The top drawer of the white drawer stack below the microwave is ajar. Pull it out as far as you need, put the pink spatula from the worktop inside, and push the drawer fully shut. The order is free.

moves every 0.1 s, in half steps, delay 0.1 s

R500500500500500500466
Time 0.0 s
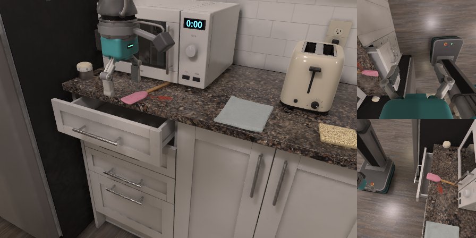C530 R478555363500600500455500411070e455506355

R491500514503500499500
R478500538504500495500
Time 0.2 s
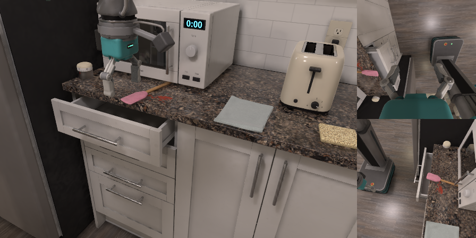C530 R478555364500600501455501411065e454506355

R462498562508500493500
R449498580511500490500
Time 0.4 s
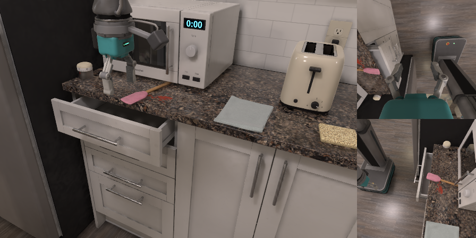C530 R474555371503600503455504411049e450506359

R446498587513500491500
R444496591513500491500
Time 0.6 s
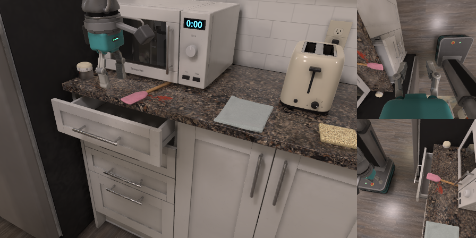C530 R468555380507599508456510411036e442506365

R443496593514500489500
R444494591514500489500
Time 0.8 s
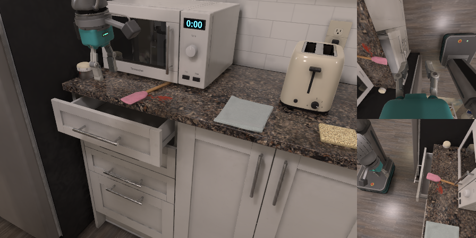C530 R462554390511599512456516412036e435506371

R444494591514500489500
R446494592513500491500
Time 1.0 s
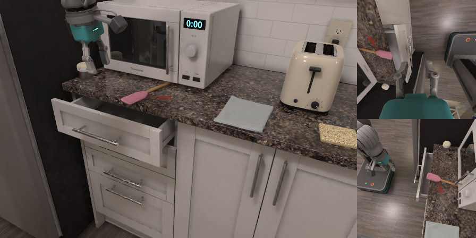C530 R454553403516597518457523413036e428506377

R446492592513500491500
R444492591514500489500
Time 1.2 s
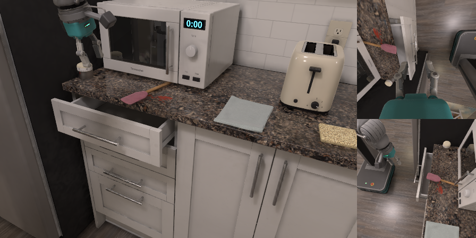C530 R448553413519595523458529414036e421506384

R446490585513500491500
R452490579512500493500
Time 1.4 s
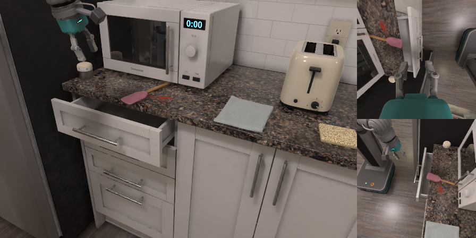C530 R443552419522594526459533415036e414506390

R463492564510500494500
R471494548507500494500
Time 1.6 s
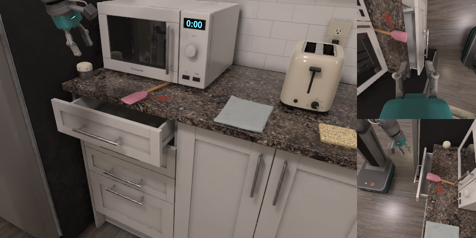C530 R438551428525592530460538417036e410506394

R482496529506500496500
hold
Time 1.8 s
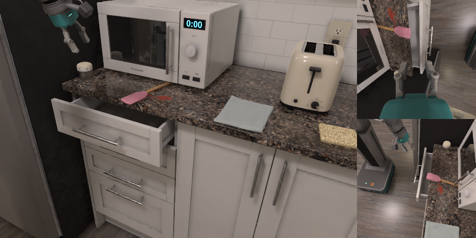C530 R436551430526591531460540417036e407506397

hold
R501500503
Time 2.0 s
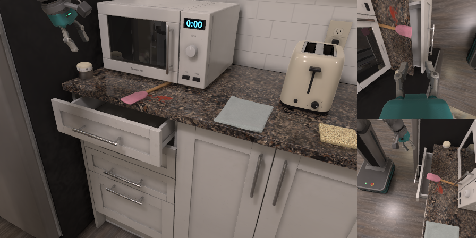C530 R436551431526591532460540417036e407506397

R497500516500502500500
R494500531
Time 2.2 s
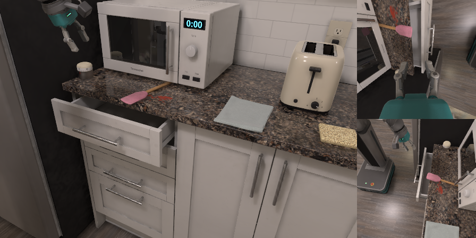C530 R436550433526591531459540418036e407506398

R493502539
R491500538500502500500
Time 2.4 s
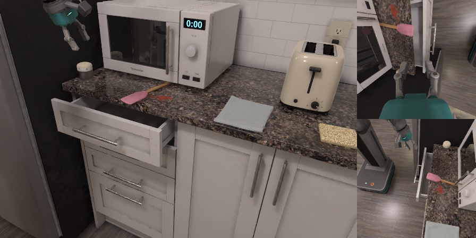C530 R435551437526591531459540418036e407506402

R494500522
hold
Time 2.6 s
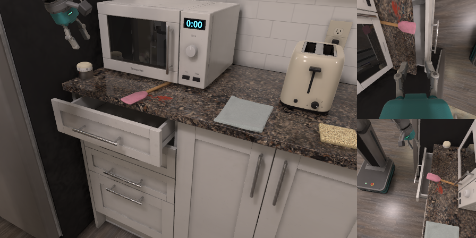C530 R435551439527591531459540418036e406506405

hold
hold
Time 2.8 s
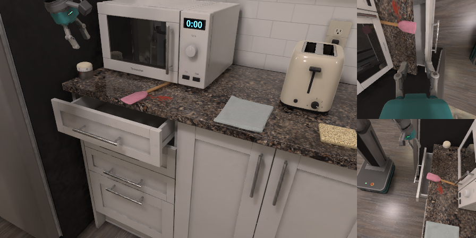C530 R435551439527591531459540418036e406506405

hold
R500504500
R500510500
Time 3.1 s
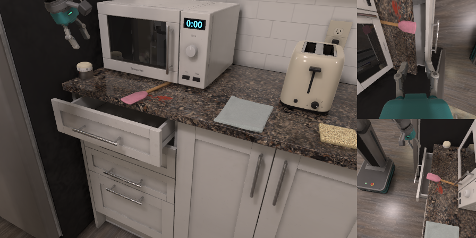C530 R435551439527591531459540418036e406506405

R500518500e501518503
R500526500e501526503
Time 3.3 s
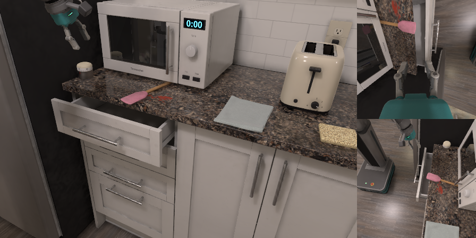C530 R435553439527591531459540418036e406508405

R500534500e502534501
R500540500e501540503
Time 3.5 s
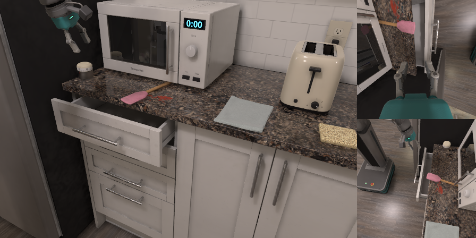C530 R435555439527591531459540418036e406512405

R500546500e503542504
R500552500e505544504
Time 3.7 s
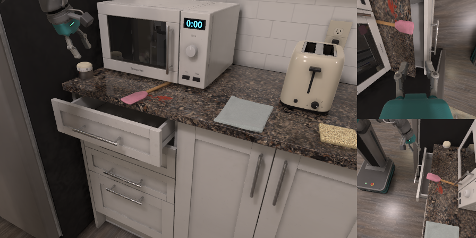C530 R435560439527591531459540418036e406517405

R500556500e504544506
R500556500e503544504
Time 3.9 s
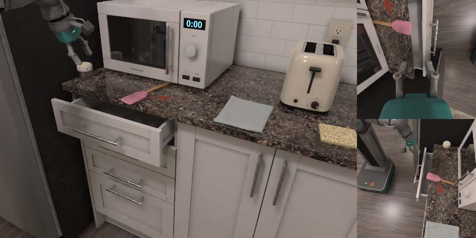C530 R435566439526592530458539418036e406522405

R500554500e503544504
R500556500e501544503
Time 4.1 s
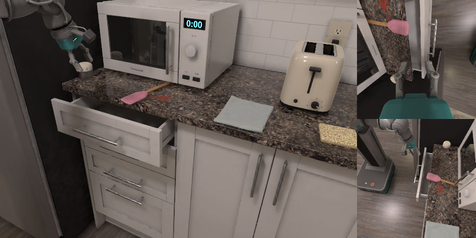C530 R435570439526592530458539418036e406527405

R500556500e501544503
R500554500e502544501
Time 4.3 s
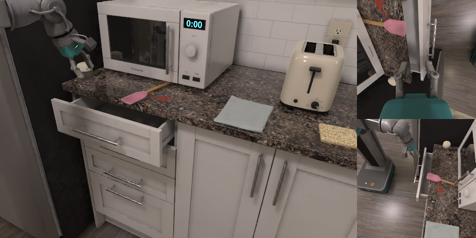C530 R435575439526592530458538418036e406532405

R500554500e502544501
R500554500e502544501
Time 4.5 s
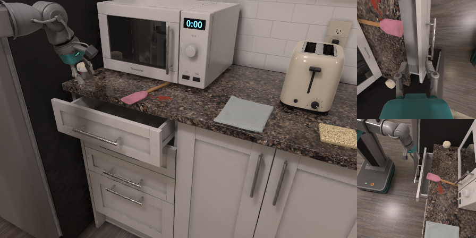C530 R435580439526592530458539418036e406537405

R500556500e502544501
R500556500e502544501
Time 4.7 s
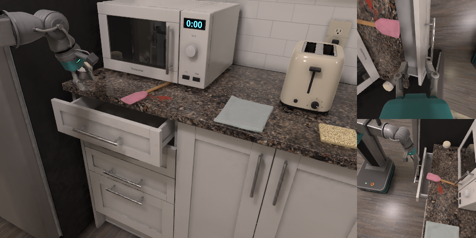C530 R435585439526592530458539418036e406542405

R500556500e502544501
R500556500e502544501
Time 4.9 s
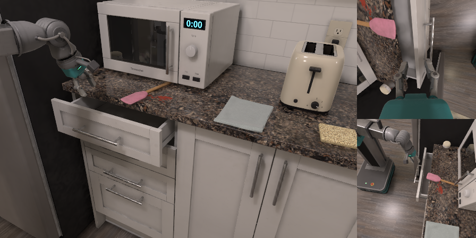C530 R435590439526592530458538418036e406547405

R500556500e502544501
R500556500e502544501
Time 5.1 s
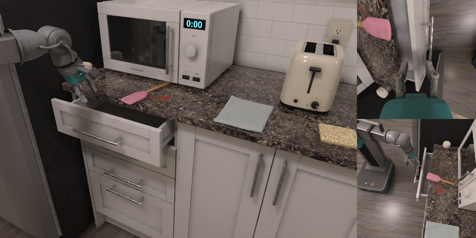C530 R435595439525592530458538418036e406552405

R500556500e502544501
R500556500e502544501
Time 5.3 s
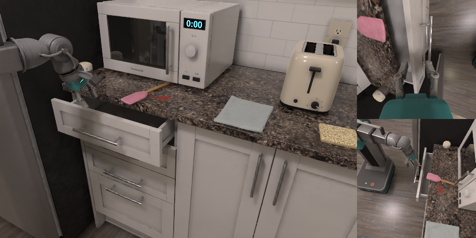C530 R435600439525592530458538418036e406557405

R500554500e502544501
R500554500e500544500
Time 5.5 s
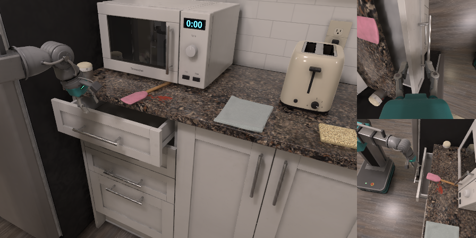C530 R435606439526592530458538418036e406562405

R501554498e502544501
R500556500e502544501
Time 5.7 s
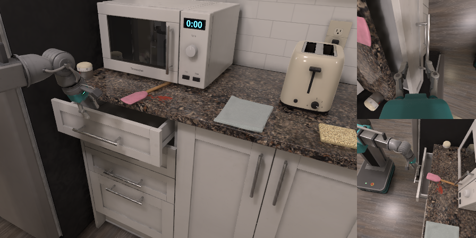C530 R435610439526592530458539418036e406567405

R500554500e502544501
R500554500e502544501
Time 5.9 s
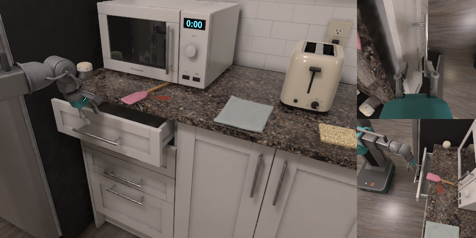C530 R435616439526592530458539418036e406572405

R500554500e502544501
R500554500e502544501
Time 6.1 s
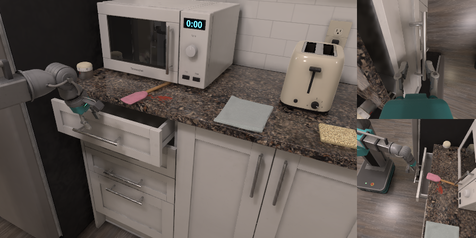C530 R435621439526592530458539418036e406577405

R500554500e502544501
R500550500e500544500
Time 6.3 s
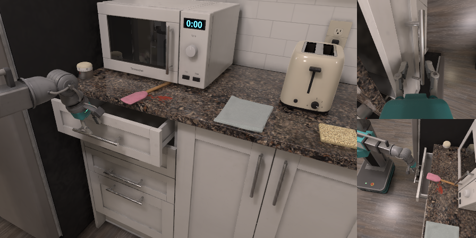C530 R435626439526592530458539418036e406582405

R500544500e497544496
R500534500e497536496
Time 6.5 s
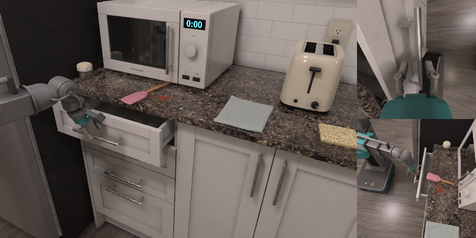C530 R435630439526592531458539418036e406587405

R501522498e500524500
R500512500e500512500
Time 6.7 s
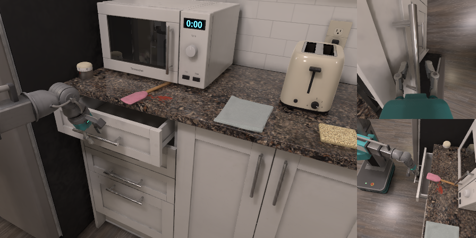C530 R435634439527591531459540418036e406589405

hold
hold
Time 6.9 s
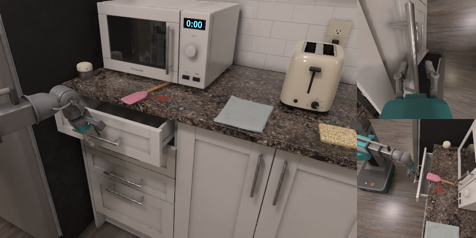C530 R435635439527591531459540418036e406590405

hold
R501500498500500500464
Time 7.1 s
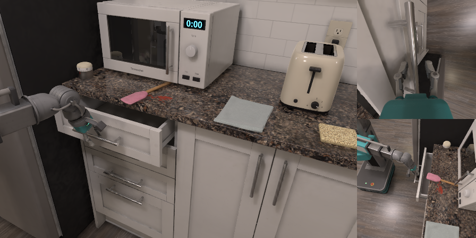C530 R435635439527591531459540418036e406590405

hold
R500500500
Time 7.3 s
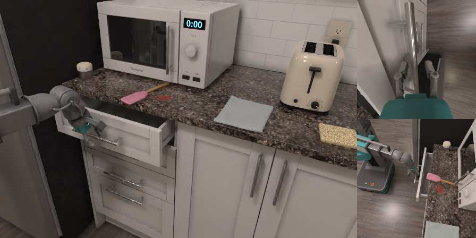C530 R435635439527591531459540418028e406590405

hold
hold
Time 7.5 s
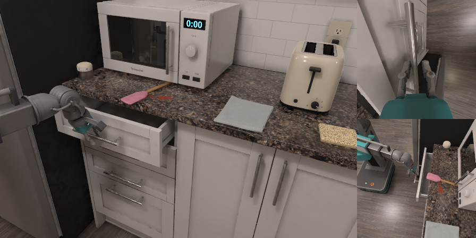C530 R435634439527591531459540418014e406590405

hold
hold
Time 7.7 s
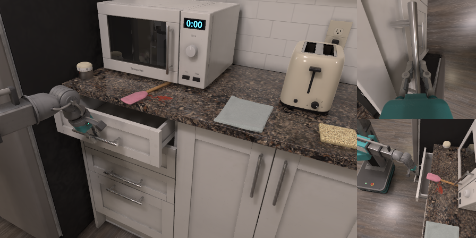C530 R435634439527591531459540418012e406590405

hold
R495502491
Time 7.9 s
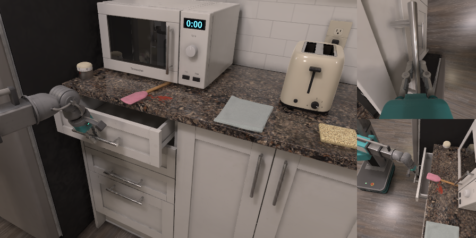C530 R435634439527591531459540418011e406590405

R490502480
R480502462
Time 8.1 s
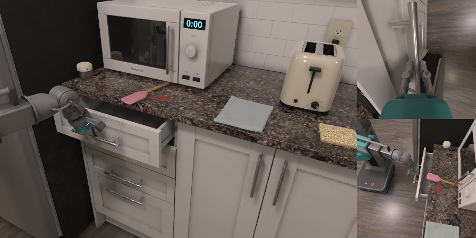C530 R434634438527591531459540418011e405590403

R471502444
R465502433
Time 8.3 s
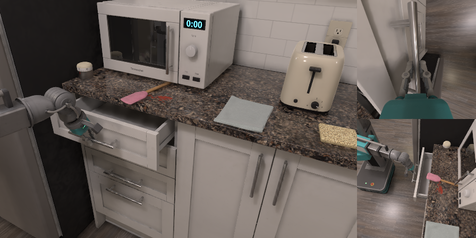C530 R431634432527591532459540418011e402590398

R464502430
R466502435
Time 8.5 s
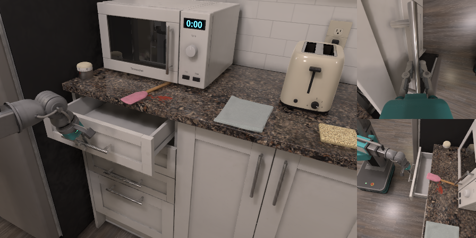C530 R427634423527591532459540418011e398590391

R472502442
R477502456
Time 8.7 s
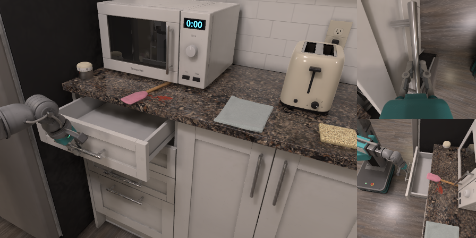C530 R424634419527591532459540418011e395590385

R484502468
R492502481497500501523
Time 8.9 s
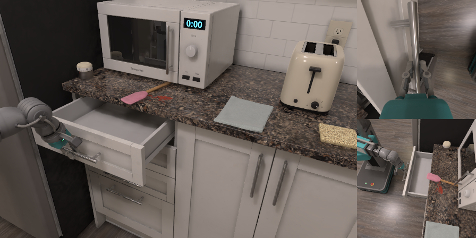C530 R423634415527591532459540418011e393590381

R495502491
hold
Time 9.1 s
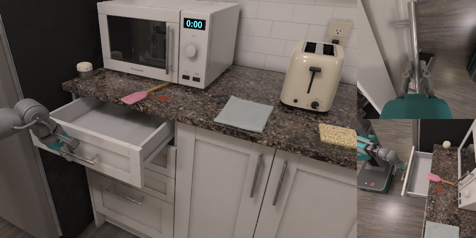C530 R422635414526591531459540418015e393590381

hold
R500498500
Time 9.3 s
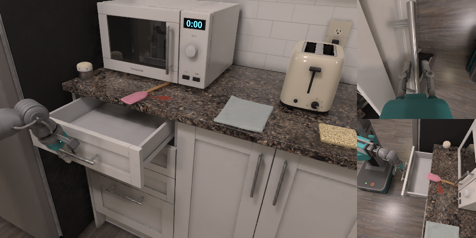C530 R422635414526591531459539418030e393590381

hold
hold
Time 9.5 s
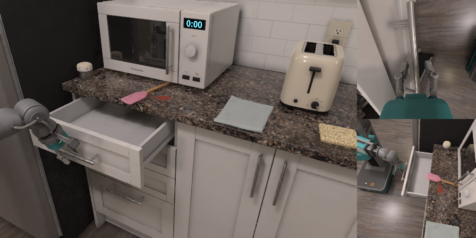C530 R422635414526591531459539418035e393590381

hold
R500498500
R500488500e501490498
R500474500e501476498
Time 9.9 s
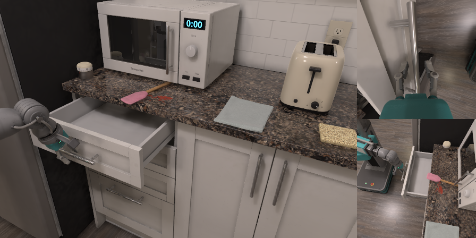C530 R422634414526591531459539418035e393589381

R500462500e501462498
R500452500e497458496
